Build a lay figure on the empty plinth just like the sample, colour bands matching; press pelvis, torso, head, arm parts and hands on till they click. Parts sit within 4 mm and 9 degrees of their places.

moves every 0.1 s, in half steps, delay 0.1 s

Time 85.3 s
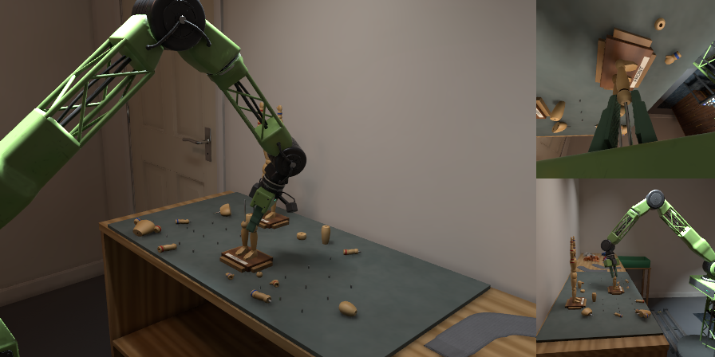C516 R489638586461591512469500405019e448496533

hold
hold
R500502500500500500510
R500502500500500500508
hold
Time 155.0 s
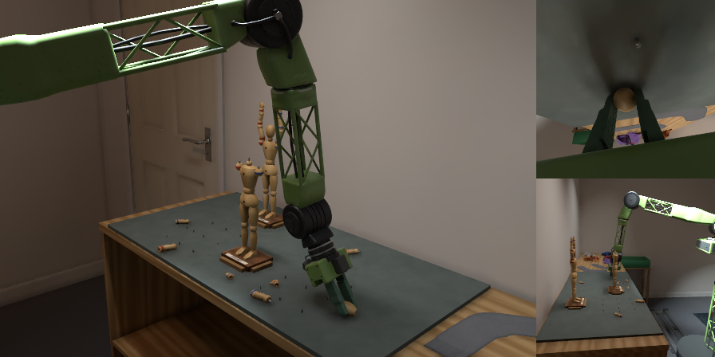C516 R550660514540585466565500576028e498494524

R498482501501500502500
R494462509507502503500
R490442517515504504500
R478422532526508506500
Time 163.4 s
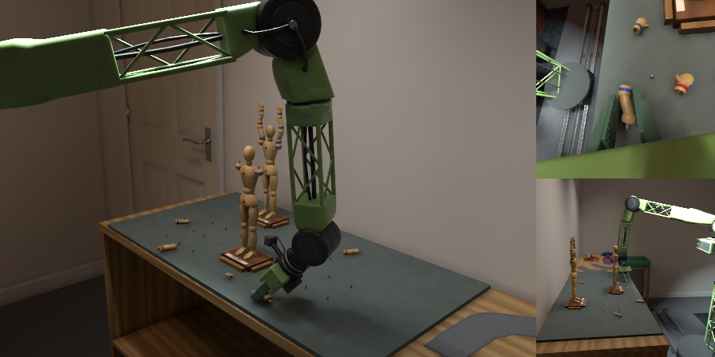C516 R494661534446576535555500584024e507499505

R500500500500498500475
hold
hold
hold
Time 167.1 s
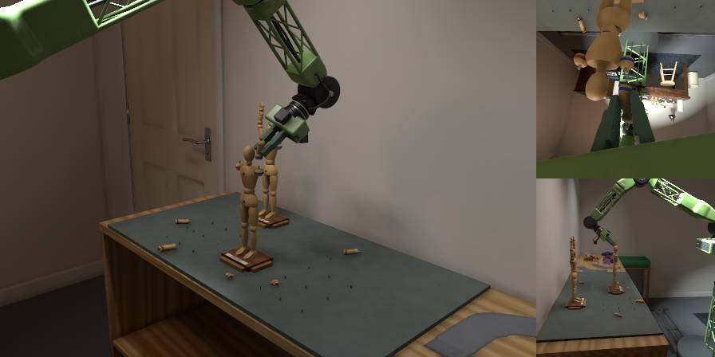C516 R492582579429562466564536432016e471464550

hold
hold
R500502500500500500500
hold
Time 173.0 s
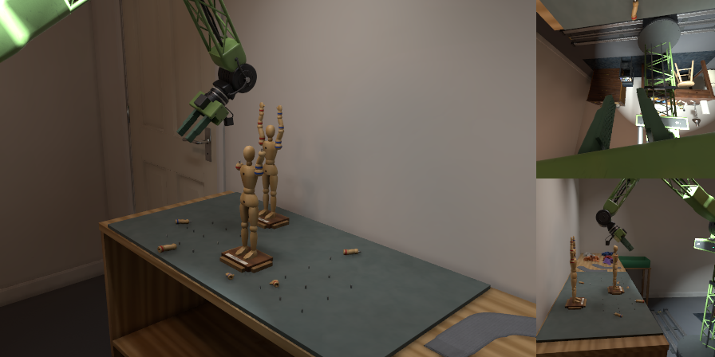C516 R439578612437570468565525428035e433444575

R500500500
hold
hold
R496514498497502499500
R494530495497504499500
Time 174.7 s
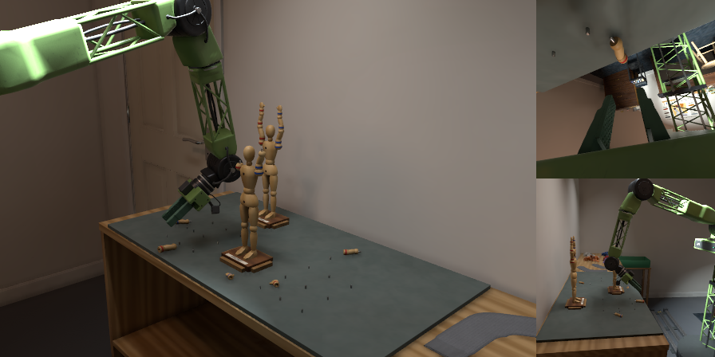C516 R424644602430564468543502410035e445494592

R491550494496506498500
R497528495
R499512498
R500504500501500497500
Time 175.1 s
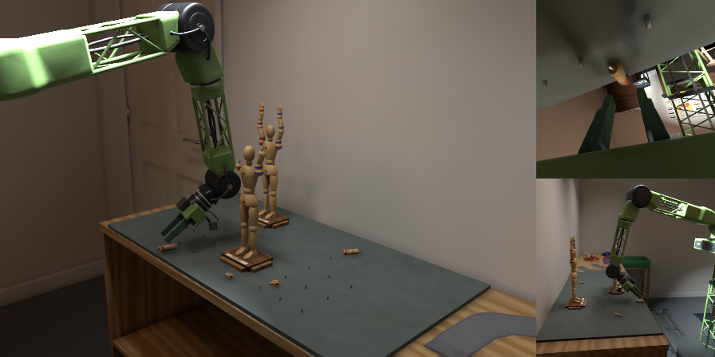C516 R423651601430564469541500409035e446501593

R500500500
R500498500500500500500
hold
hold
R498512501
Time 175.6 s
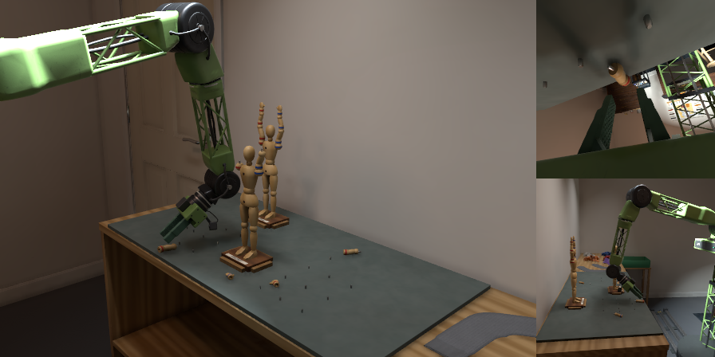C516 R423651601430564469541500409035e446500593

R497524499500500500489
R497536499500502500500
R500538500
R500528500
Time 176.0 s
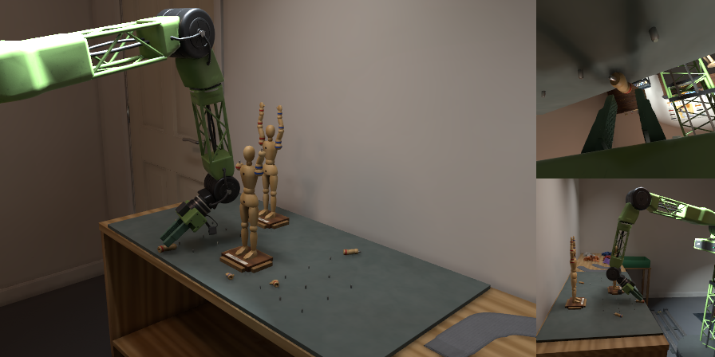C516 R422657601430564469540500408024e447506594

R500516500
R500506500
hold
R500500500500500500476
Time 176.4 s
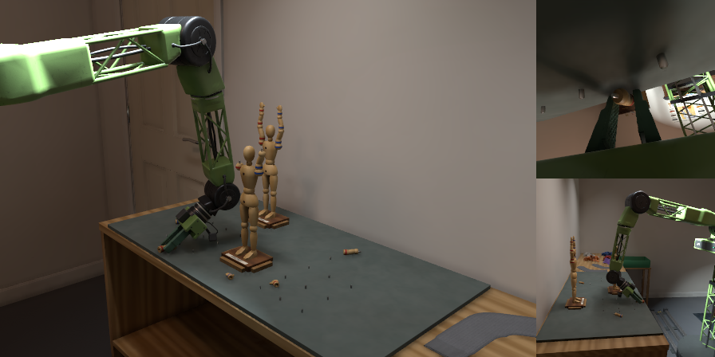C516 R422660601430564469540500408024e447508594

hold
hold
hold
hold
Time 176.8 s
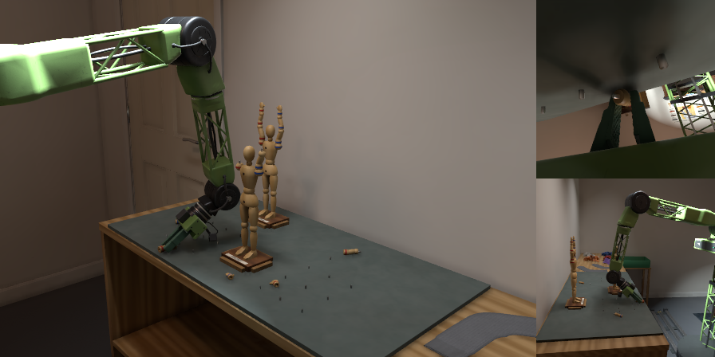C516 R422660601430564469540500408016e447508594

hold
R500494500
R500484500501498502500
R504466499508488504500
R509450499517476508500
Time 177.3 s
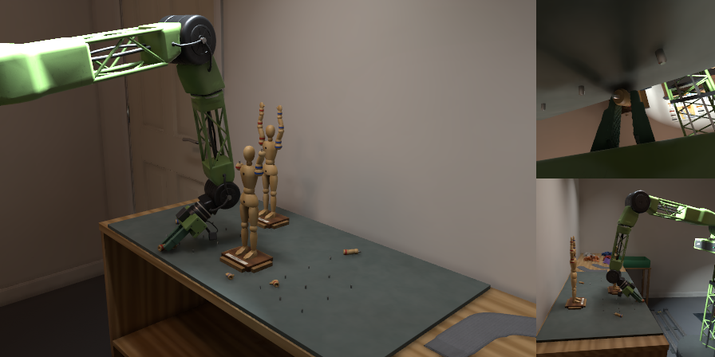C516 R423658601430564469541501409016e447505594

R515434497531462513500
R521422495540450519500
R530418494546440525500
R537418494550434527500
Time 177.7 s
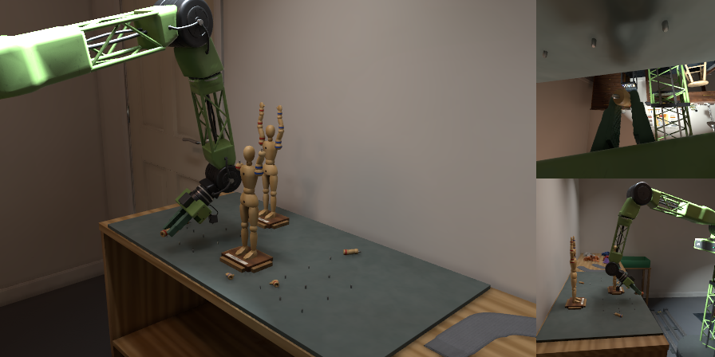C516 R426643600433565464565528430016e445491592

R544418494551432528500
R549420493549430530500
R550422492547430531500
R552422494545430530500
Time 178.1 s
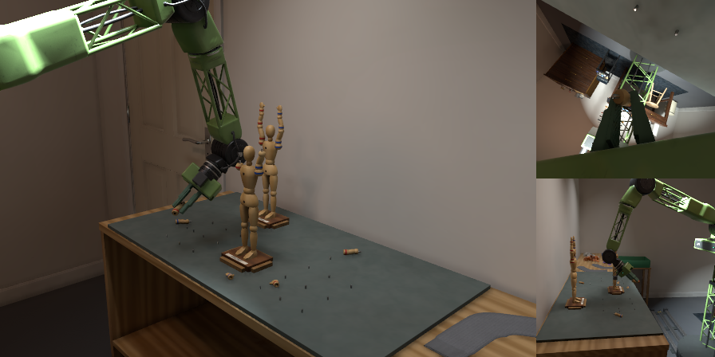C516 R436625599440567456578561486016e444477587

R553422493543430531500
R556424493540432531500
R559426494539432532500
R559428494535430534500
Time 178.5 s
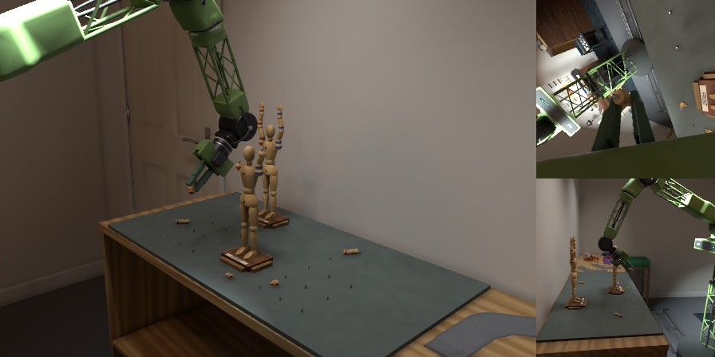C516 R448608597449569449554572543016e442465582

R559428494532430534500
R560430493531430535500
R565430492529432536500
R568436493526432535500
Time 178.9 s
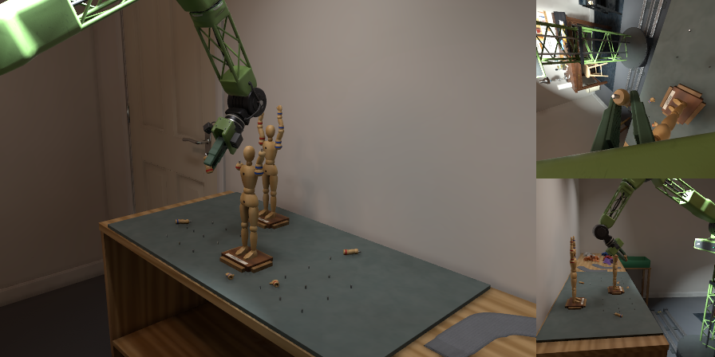C516 R461593596459571442503564577016e442456577

R569448494524434535500
R565462492519438535500
R556484493511448531500
R543500495507458524500
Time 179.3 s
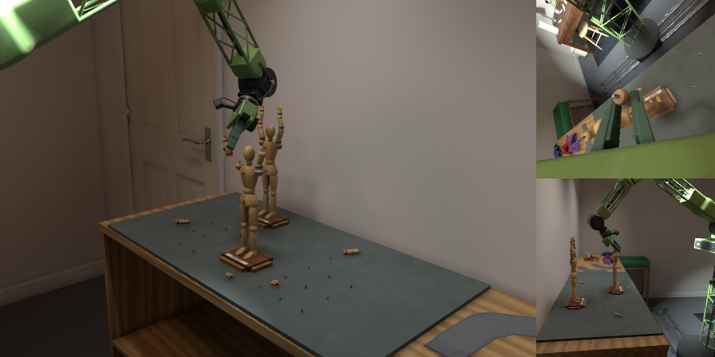C516 R476582594469571437451545575016e443454574

R525510498504474517500
R511512498501486509500
hold
hold
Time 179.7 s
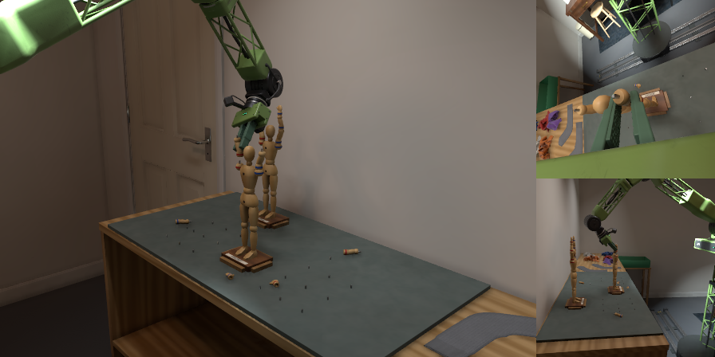C516 R481584594472569433434537566016e445458575

hold
hold
R501502502
R500504500
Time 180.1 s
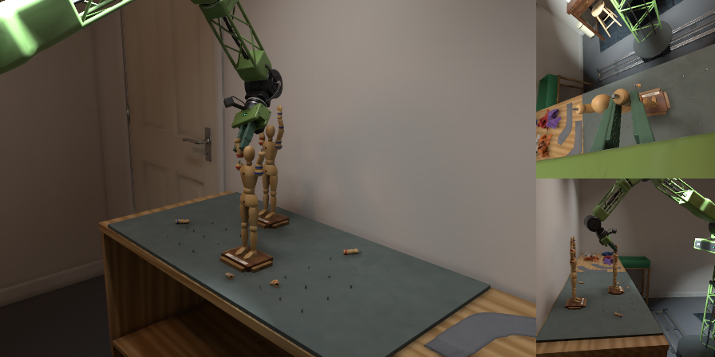C516 R481584594473569433435537566016e445458575

R499508498501500502500
R499510498
R500512500
R498512501
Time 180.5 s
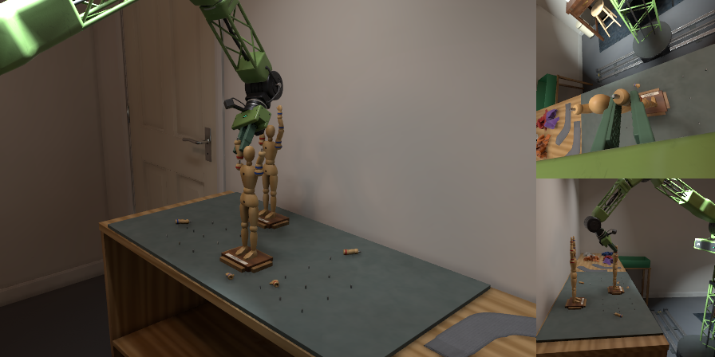C516 R480586594472570434434537566016e445459576

R500512500
R500512500
R500512500
R500510500
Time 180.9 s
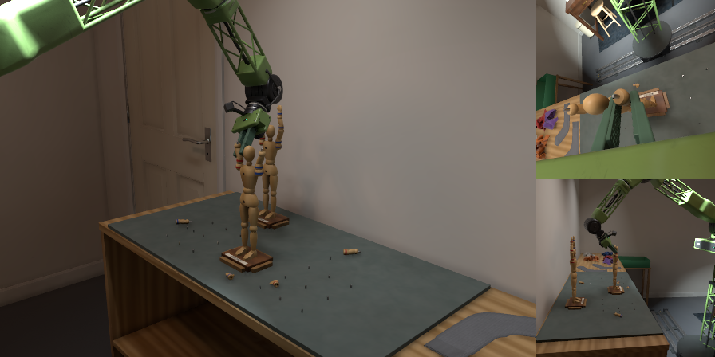C516 R480588594472569434434537566016e446461576

R500512500500500500500
hold
R501502502
R500502500
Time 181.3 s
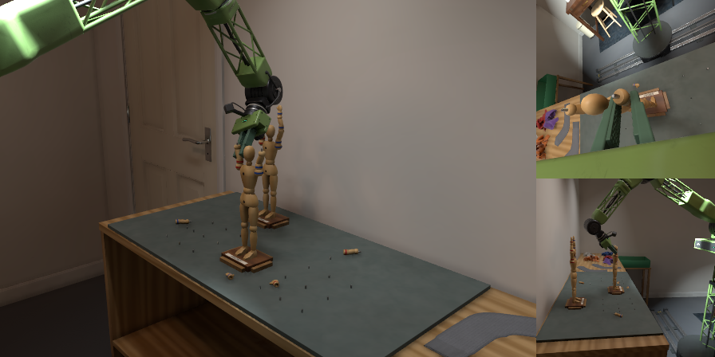C516 R480589594472569433434537566016e446461577

R499502498
hold
hold
hold
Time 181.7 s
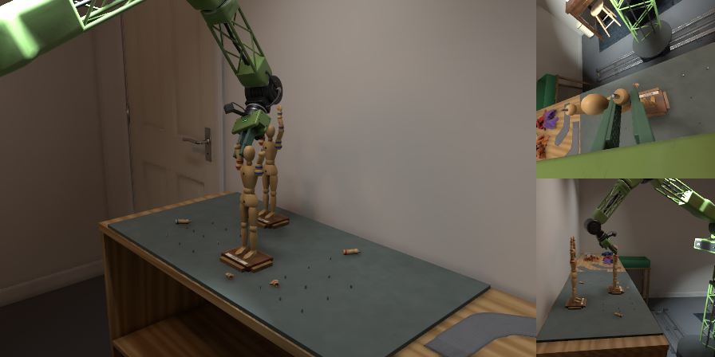C516 R480589594472569434435537566016e446461576

hold
R500502500501500502510
R500502500501500502506
hold
hold
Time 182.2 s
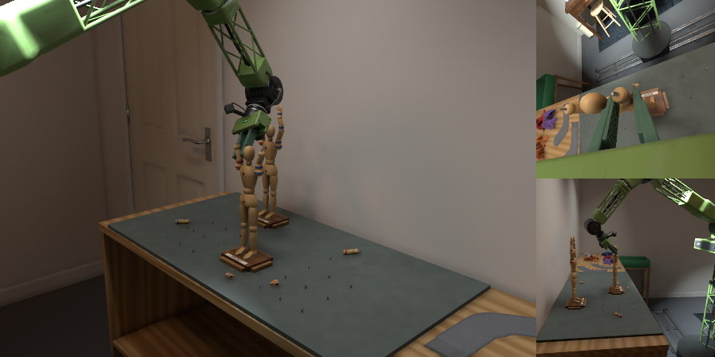C516 R480589594472569434434536566022e446461576

R500498500
R502496503
R506492508
R516496513502502499500
R532506515505504497500
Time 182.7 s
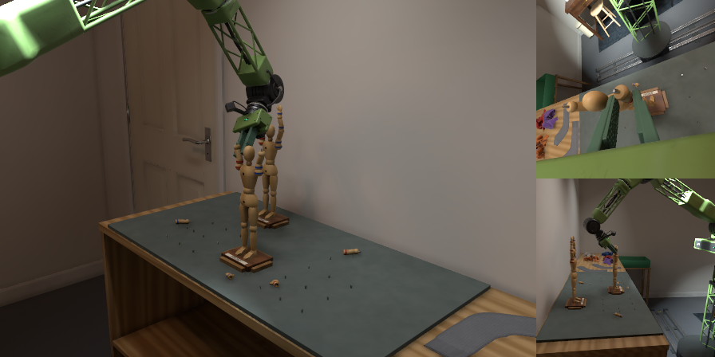C516 R482588595472570434435536567022e446461576

R553524515513508494500
R571542512519510492500
R587562506522514490500
R594578504523514487511
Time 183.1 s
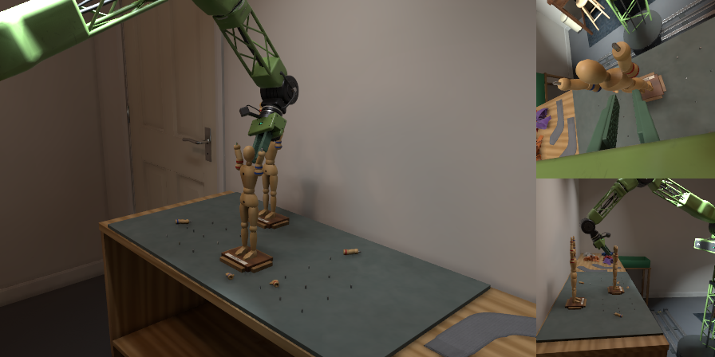C516 R496596598471579445442531575022e455468572

R600584502524514486500
R600586502526516485500
R600586502526516485500
R602586501525514483500
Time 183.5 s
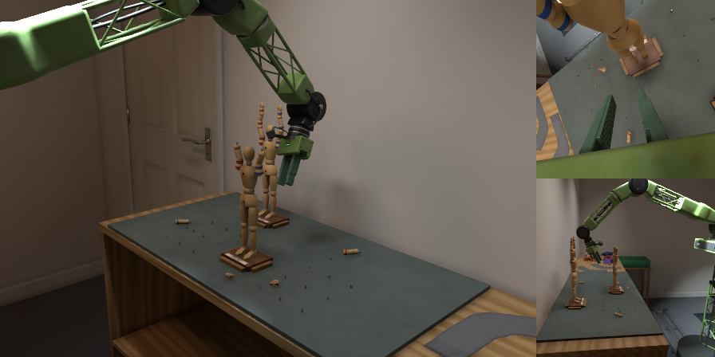C516 R518614599474589463454522586033e468481566

R600586502524514481500
R600586502525514480500
R602586501524514479500
R602584501523514480500
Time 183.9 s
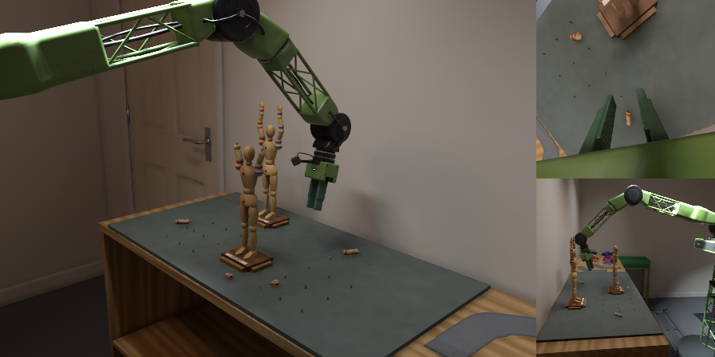C516 R539632599484597481466512593033e478496559

R599584500523514480500
R595584501521512481500
R578572500518510483500
R559560501514508485500
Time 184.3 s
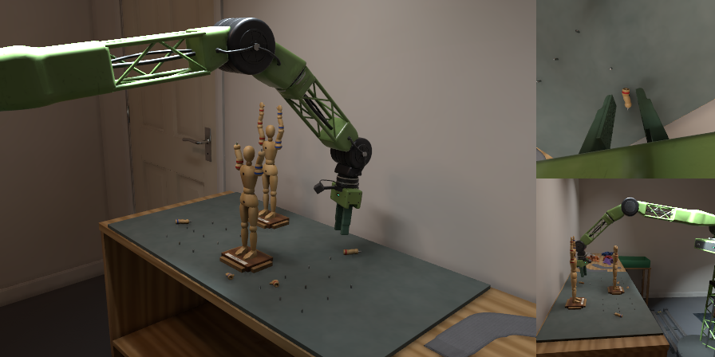C516 R559649599495600496475503597033e486514553

R536538500509504489500
R519524499
R507512500502502496500
hold
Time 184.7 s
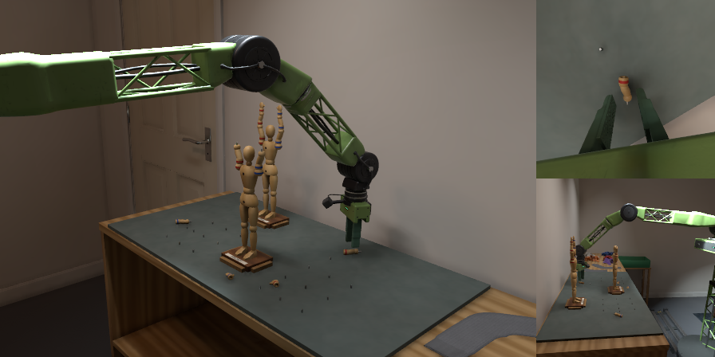C516 R564656599500600500478500597033e488520551

hold
hold
R498512501
R498522501500500500489
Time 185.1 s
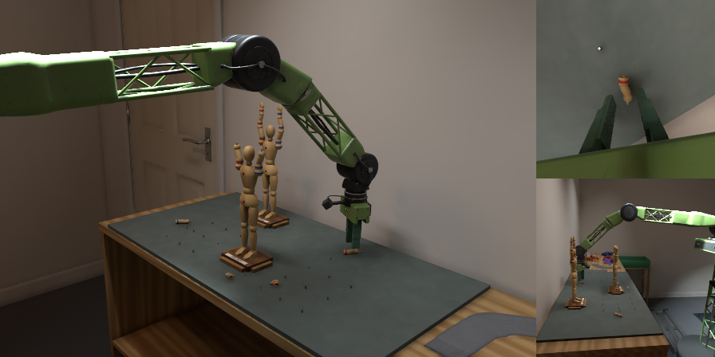C516 R564656599500600500478500598033e488520551

R497534499
R497538499
R497530499
R500516500500500500478
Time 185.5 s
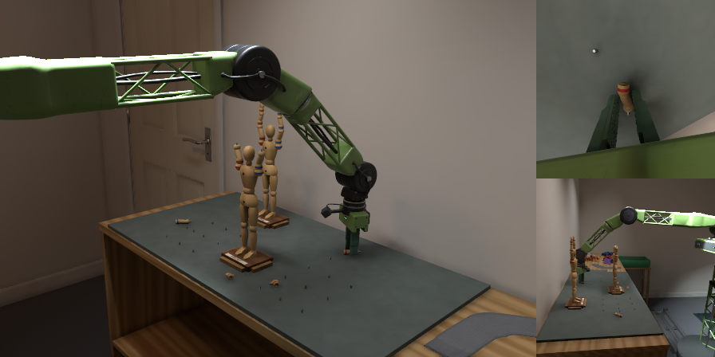C516 R563663599500600500478500598022e488526551

hold
R500502500
hold
R500500500
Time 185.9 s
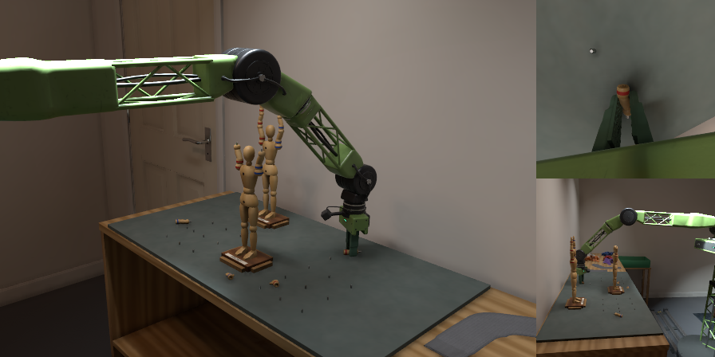C516 R564664599500600500478500598014e488526551

R500494500
R498486497500502500500
R490476490498508501500
R481472479498516501500
R468474464500526500500
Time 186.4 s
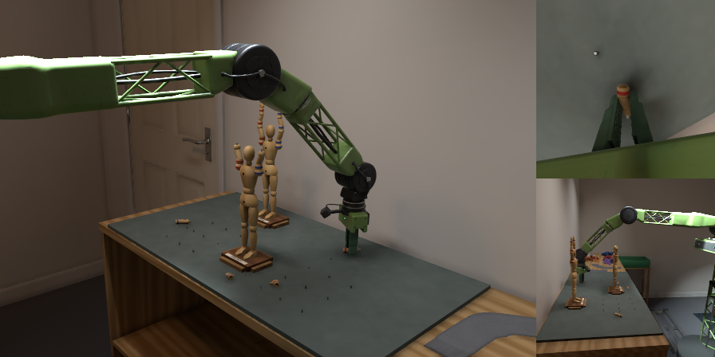C516 R562660598500600500482500598014e488519551

R454484447501536502500
R446494435501544502500
R443506434498546501500
R450516444498540501500
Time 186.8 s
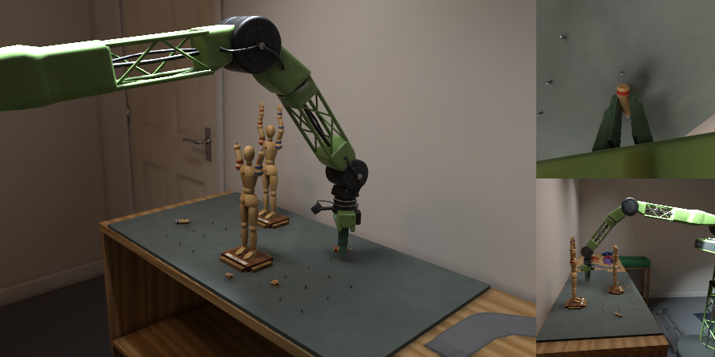C516 R552658586500600501511499599014e488505547

R462520458500530500500
R479518476500516500500
R492514491500506500500
R498510497498502501500
